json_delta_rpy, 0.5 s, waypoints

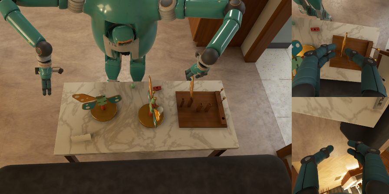R 429 -358 153, 41 -12 -91, 85 40 33, 35, tips 0 -26 145, 12 26 147, -12 25 147. L 315 404 230, -24 -5 -97, -19 98 0, 22, tips 0 20 145, 12 -19 146, -12 -19 147. Base. Camera 1024 142 1193, -50 2 -86, -7 100 6

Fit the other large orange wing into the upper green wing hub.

{"right": {"position": {"x": 0.3, "y": -0.1, "z": 0.0}, "thumb": {"thumb_x": 0.0, "thumb_y": -0.1, "thumb_z": 0.0}, "index": {"index_x": 0.0, "index_y": 0.1, "index_z": -0.1}, "middle": {"middle_x": 0.0, "middle_y": 0.3, "middle_z": 0.1}}, "left": {"position": {"x": -3.5, "y": 15.0, "z": -52.6}, "rotation": {"roll": 0.6, "pitch": -1.0, "yaw": -6.1}, "thumb": {"thumb_x": 0.0, "thumb_y": -0.4, "thumb_z": -0.2}, "index": {"index_x": 0.0, "index_y": -0.1, "index_z": 0.0}, "middle": {"middle_x": 0.0, "middle_y": -0.5, "middle_z": 0.0}}, "base": {"forward": -0.1, "left": 0.1, "turn_left": 0.0}}
